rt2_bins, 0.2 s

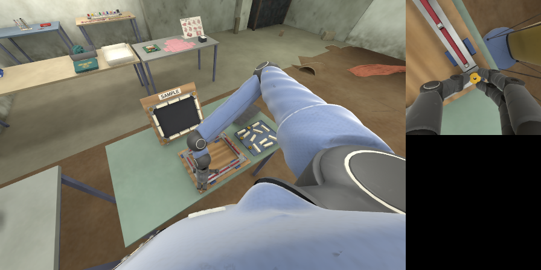R 374 -138 54, -4 2 -100, -89 46 5, 13, tips 0 -18 175, 15 18 177, -15 16 177. Base. Camera 125 -35 872, 56 -24 -80, -39 -92 0

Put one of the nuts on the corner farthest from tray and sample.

0 128 127 127 128 128 103 255 128 128 128 128 128 128 128 128 128 128 128 128
